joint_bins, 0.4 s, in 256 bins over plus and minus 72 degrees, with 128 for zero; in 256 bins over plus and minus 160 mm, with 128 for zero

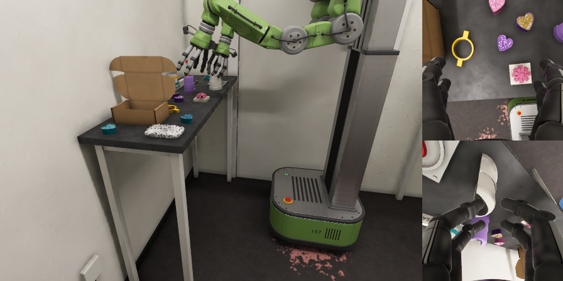R joints -17 -8 64 60 152 115 29, 564 -5 885, 29 28 -92, -68 74 1, 22, tips 18 -19 147, 18 19 147, -18 19 147, -18 -19 146. L joints 6 -12 79 54 140 118 -145, 599 252 950, 42 5 -91, -14 -98 -11, 126, tips 18 74 147, 18 -74 147, -18 -74 147, -18 74 147. Torso joints 664. Base. Camera 274 1233 1115, 22 -87 -43, -97 -24 -3

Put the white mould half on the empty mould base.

128 128 128 128 128 128 128 28 128 132 128 128 124 128 128 124 128 128 132 128 128 128 128 128 128 128 128 255 128 128 128 128 128 128 128 128 128 128 128 128 128 128 128 128
